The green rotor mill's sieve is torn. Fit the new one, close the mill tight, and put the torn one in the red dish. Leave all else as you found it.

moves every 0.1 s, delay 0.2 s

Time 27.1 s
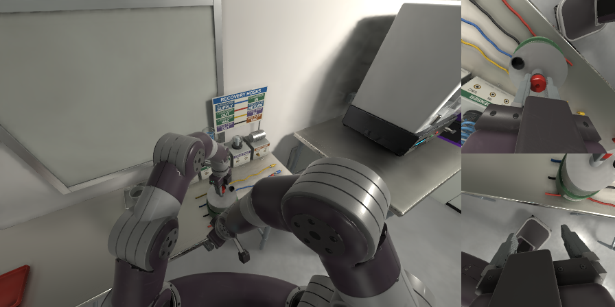C543 R486659315476595522568500573091e527545277 L487669369500600500453500412031e471566319

L500499498499446501500
L500499498499445500500
L500498498499446500500
L500498498499445500500
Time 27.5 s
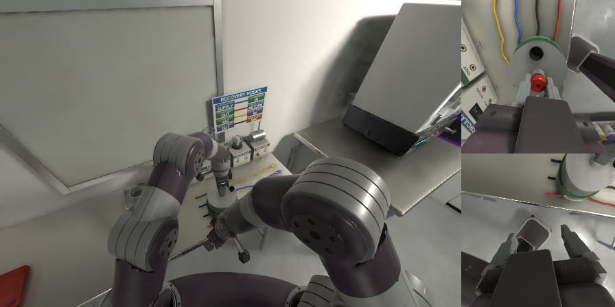C543 R486659315476595522568500573091e527545277 L487669369499600500533501406030e471566319

L500498498500445500500
L500498498500445500500
L500498498499446500500
L500498498499446500500
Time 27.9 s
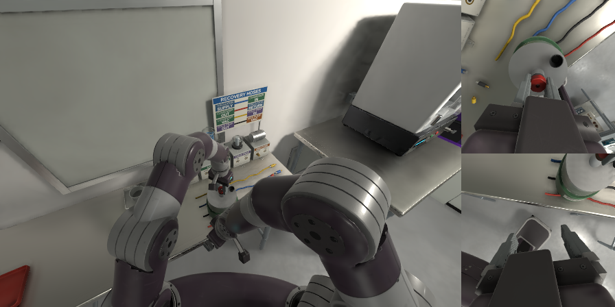C543 R486659315476595522568500573091e527545277 L487669369500600500592501462030e471566319

L500498498500445500500
L500498498499446500500
L500498498499445500500
L500498498499445500500
